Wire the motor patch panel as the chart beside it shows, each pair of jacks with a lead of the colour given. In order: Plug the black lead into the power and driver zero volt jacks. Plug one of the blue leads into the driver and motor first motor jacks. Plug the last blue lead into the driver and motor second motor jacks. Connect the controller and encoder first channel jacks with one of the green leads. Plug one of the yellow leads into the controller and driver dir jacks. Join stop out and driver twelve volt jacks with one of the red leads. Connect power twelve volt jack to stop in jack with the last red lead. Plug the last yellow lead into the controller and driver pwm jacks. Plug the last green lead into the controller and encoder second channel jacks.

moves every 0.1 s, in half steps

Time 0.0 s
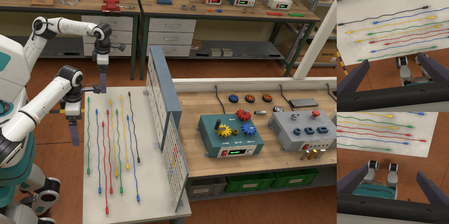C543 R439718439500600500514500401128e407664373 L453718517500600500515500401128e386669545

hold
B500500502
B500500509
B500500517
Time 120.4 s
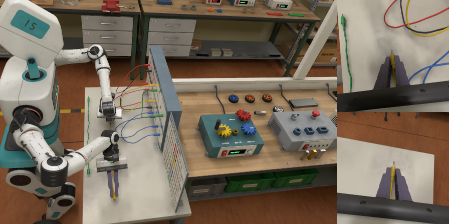C543 R479790413516583447403503475011e431712386 L457797538500583556600498502011e438708565

R479458539509470496500 L422454500496528497500
R483456546510470493500 L431454505496530497500
R494452561510468493500 L461452517496530497500
R508452574511468495500 L496448529498530496500
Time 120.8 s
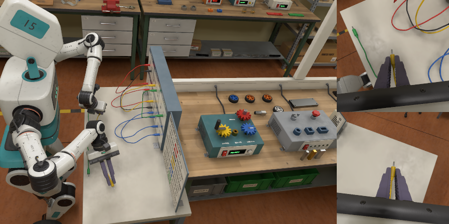C543 R475779423532585459412511453011e425711383 L444787540517584552597494478011e433696572

R517452590511468495500 L525448541498530496500
R523452598510468493500e526462530 L543448546498530496500
R524450599510466493500e524458535 L548446548496532495500
R524450599510466493500e520462532 L548446548497532495500
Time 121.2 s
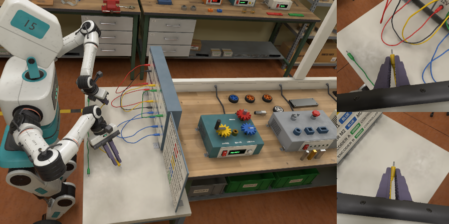C543 R480768444545586475428518434011e430703389 L452775549531585544589490456011e425689589

R524450599512468492500e520468532 L548448548497530495500
R524450599512468492500e518470531 L550448547497530495500
R523450600513466494500e516474532 L547448546497532495500
R523450600512466492500e518480531 L545446547497532495500
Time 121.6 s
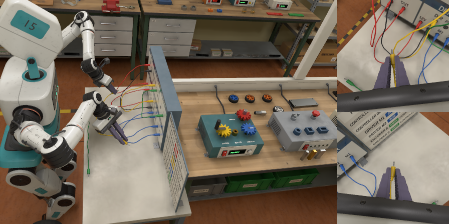C543 R485757467553585494447528420011e435696397 L462763560543584532576486436011e413688608

R523450600512466492500e519480533 L547446546496532493500
R521450601510466493500 L549446545496532493500
R520450599510468493500 L546448544497530495500
R521458597512468492500 L544452541497530495500
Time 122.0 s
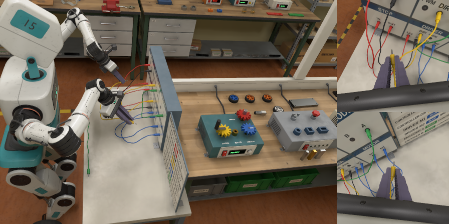C543 R490746489556581514471536411011e439692405 L473751570553583518557481420011e400692623

R520476590511472495500 L544460530499528494500
R521498583509476496500e524502535 L542472517500522496500
R521524574508480494500e525510532 L539486503498518496500
R522544567506484495500e528518535 L538496490498516496500
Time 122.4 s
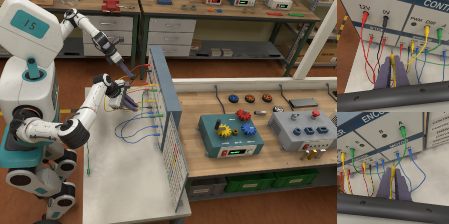C543 R495745508555578530490543410011e445692413 L482745574557582506541478412011e396697628

R523554565505486497500 L537498484498514496500
R523554565505486497500 L537500484499512498500e515496490
R520554564505486496500 L535500485499512498500
R519556562505488496500 L535498485498514496500
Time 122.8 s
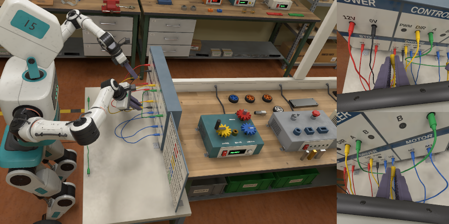C543 R499757523553575539501546411011e452698423 L490745571559581500532477408011e400697626

R520556564505488497500 L535500485498514496500
R520554564505486497500 L536500487498512496500
R521552561505486496500 L536498487497512499500
R518548556505488496500 L531498487497512499500
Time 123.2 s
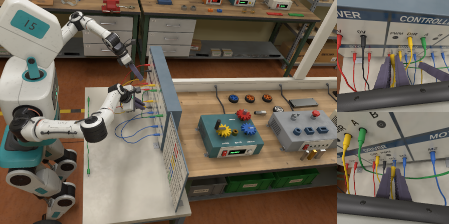C543 R504768537550573547511548413011e458706433 L498745567560580493522475406011e404698624

R513536540504492498500 L524500490499508498500
R510524524504496498500 L514500493499506498500
R503512512502498499500 L506500495
L502500499499500498500
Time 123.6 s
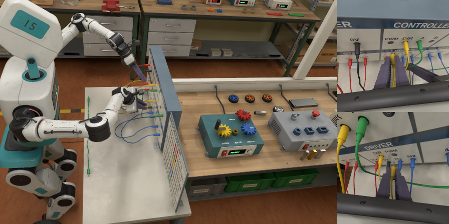C543 R506774544549571550515550415011e460711438 L502745566560579489517474405011e406699623

R500500500
hold
hold
hold
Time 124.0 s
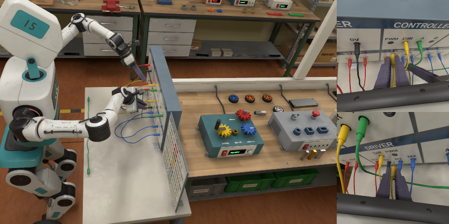C543 R506774544549571550515550415011e460711438 L502745566560579489517474405011e406700624

hold
L498498501
hold
hold
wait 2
